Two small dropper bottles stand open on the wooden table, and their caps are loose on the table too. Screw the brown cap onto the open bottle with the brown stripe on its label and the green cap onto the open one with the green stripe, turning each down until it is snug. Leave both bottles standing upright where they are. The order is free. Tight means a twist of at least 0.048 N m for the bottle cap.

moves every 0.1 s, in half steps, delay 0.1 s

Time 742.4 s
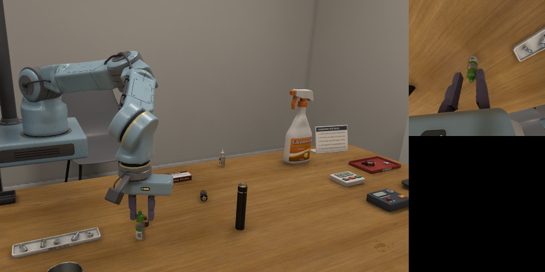C516 R466596418500600500400500501026e448528496

hold
hold
R497496499500484500500
R495492498500464500500
R498484494502434499500
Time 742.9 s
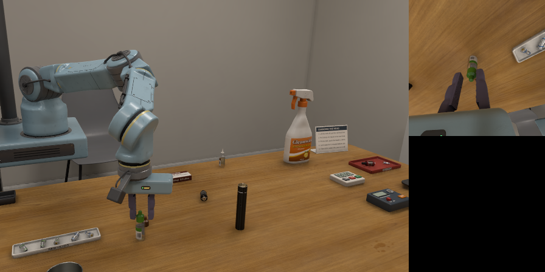C516 R466595418500600500401500489026e447526495

R501478491502406499500
R505474490500392500500
R508474493500388500500
R509478501500384500500
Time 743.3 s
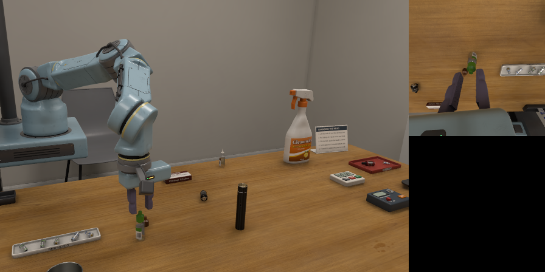C516 R467590417500600500436500423026e443518491

R508486510501390497500e489470498
R510498520502390499500
R511506522500388500500
R510512526500388500500
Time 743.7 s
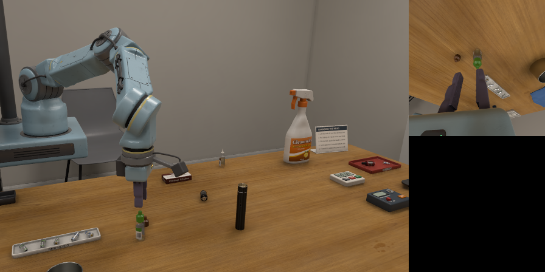C516 R469589420500600500514500401026e440512491

R511514528500386500500
R509516529502388499500
R507514529502390499500
R505514530500388500500
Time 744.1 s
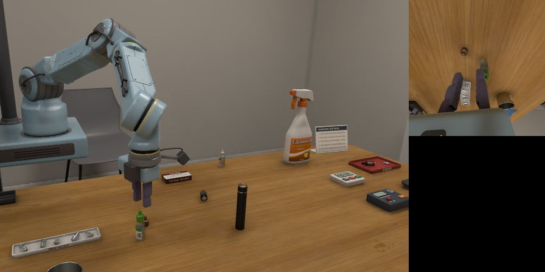C516 R470592426500600500583500444026e437506491

R504516533500386500500
R502518532500388500500
R498518529500394500500
R498512522500420500500
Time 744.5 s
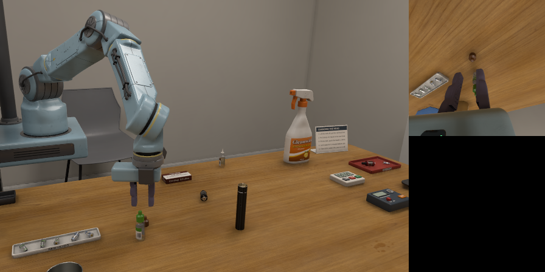C516 R471596433500600500597500523026e434501490

R498508511502450499500
R500510506502476499500
R499512503
R500508500
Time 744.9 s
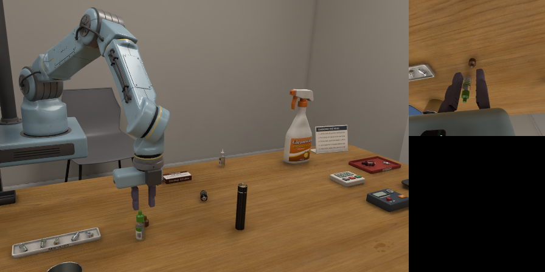C516 R470598434500600501589500545026e432501489

hold
hold
hold
R501516497
R504530494
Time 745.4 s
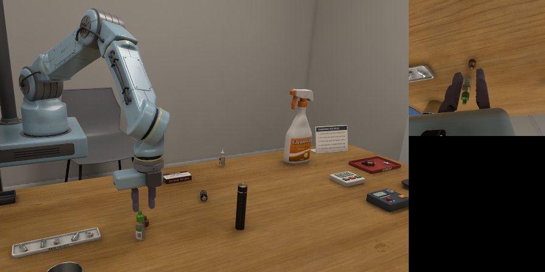C516 R470599434500600500589500545026e433502488

R504538494
R501534497
R500526500
R500518500
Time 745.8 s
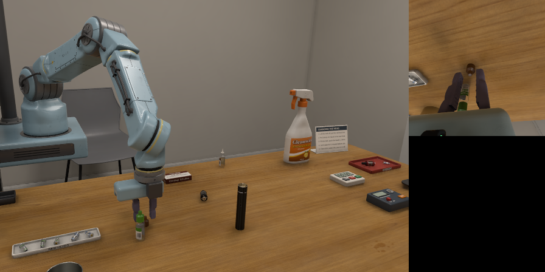C516 R471606433500600501589500545026e434507486

R500508500
hold
hold
R500500500500500500474
hold
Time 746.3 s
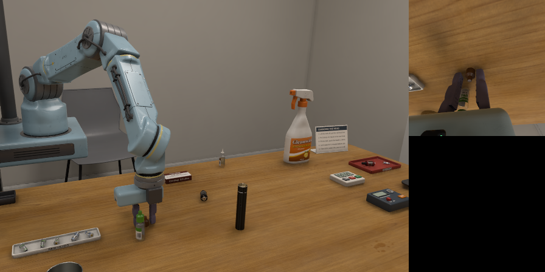C516 R471608433500600501589500545026e434508486

hold
hold
hold
hold
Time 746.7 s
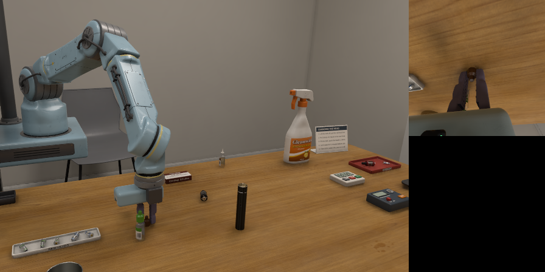C516 R471608433500600501589500545015e434508486

hold
hold
R501486504500486500500
R505470513500466500500
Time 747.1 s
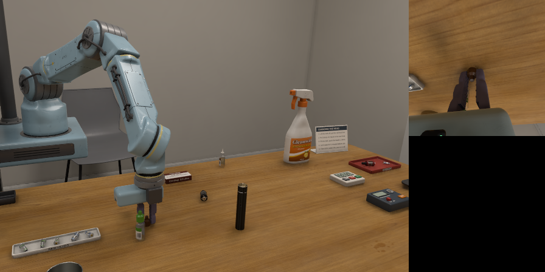C516 R471608433500600501589500546015e434507486

R517456543499436498500
R531454574499410498500
R541454594500394500500
R543460599500390500500
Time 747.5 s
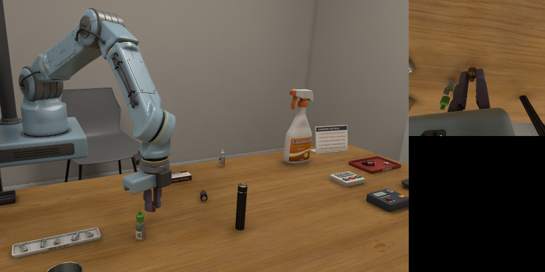C516 R475599445500600500553500585015e432496492

R543466599500390500500
R543470601500388500500
R542474597502390499500
R541476596502390499500
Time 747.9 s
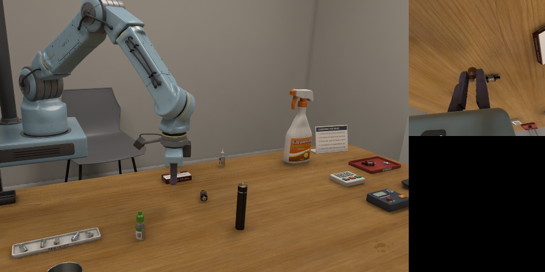C516 R484592466499600500473500596015e431488499

R544476597501388497500
R544480597499390498500
R546482596500388500500
R548484595500390500500
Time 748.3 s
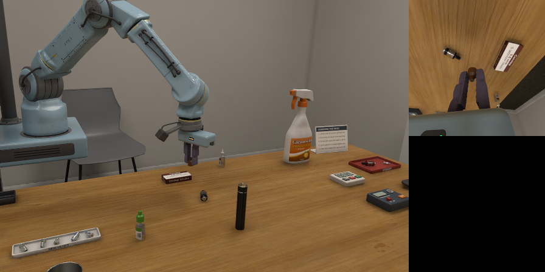C516 R494587487500600499410500544015e433486504

R549488593502390499500
R549490595502388499500
R551494594502390499500
R553498593502392499500
